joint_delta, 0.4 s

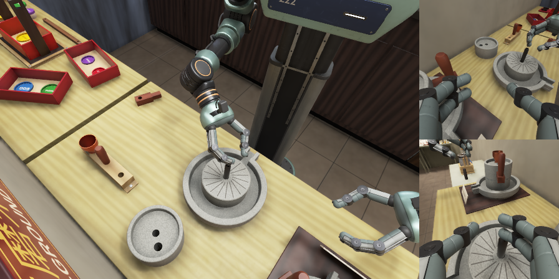R joints -34 0 127 58 -61 20, 354 -63 962, 51 74 -43, 82 -57 0, 26, tips 0 -23 145, 12 21 146, -12 21 146. L joints -11 41 114 92 -64 26, 431 193 1012, 29 -81 -50, -94 -34 0, 50, tips 0 34 146, 12 -33 147, -12 -33 147. Torso joints 811. Base. Camera 691 -1 1491, -54 -22 -81, -42 91 4

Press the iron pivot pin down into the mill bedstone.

R501500487505506488504t500498500i500502500m500503501 L500500500500500500499t500501500i500500500m500500500
